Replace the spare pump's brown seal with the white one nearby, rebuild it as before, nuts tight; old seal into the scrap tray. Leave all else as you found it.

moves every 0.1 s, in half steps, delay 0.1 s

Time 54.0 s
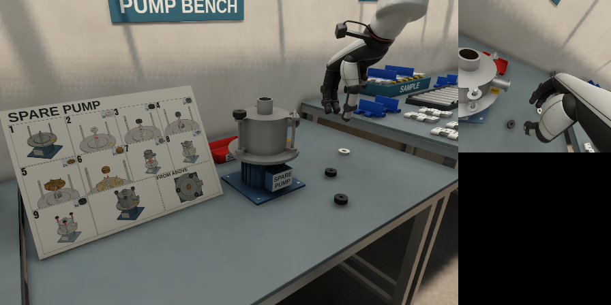C524 R572556445500600501480499598047t521532676i534601678m509601678r486557594l470556585e648433358

R423434480497492499500
R407456475497492499500
R399476472497494499500
R397486473500494500500
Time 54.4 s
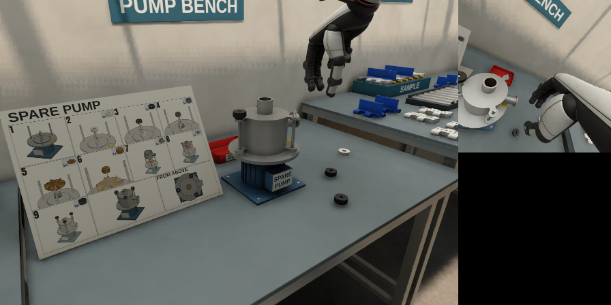C524 R556541440500600500475500597047t521532676i534601678m509601678r486557594l470556585e648433358

R396488471500494500500
R396490471499494503500
R399490472499494503500
R398492471499494503500
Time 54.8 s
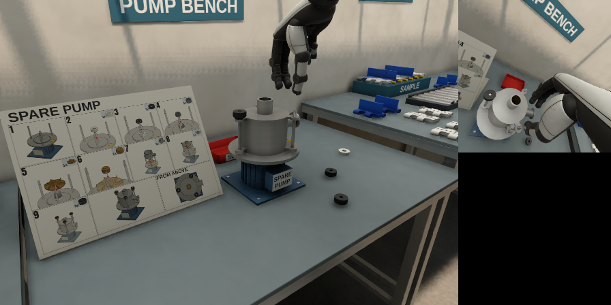C524 R534539434501600500471500596047t521532676i534601678m509601678r486557594l470556585e635434364

R398494471499494503500
R409512474499494503500
R425534480499492503500
R453550488
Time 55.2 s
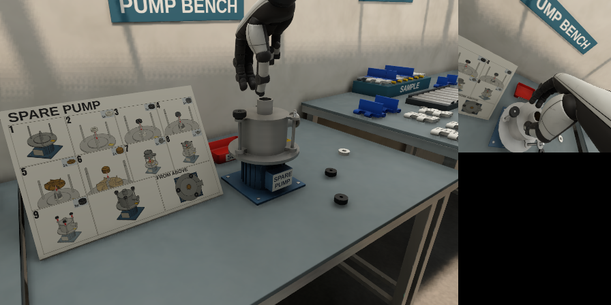C524 R512539427501600500467500594047t521532676i534601678m509601678r486557594l470556585e620438367

R482552496499496503500
R503544501
R507534501
R505518502
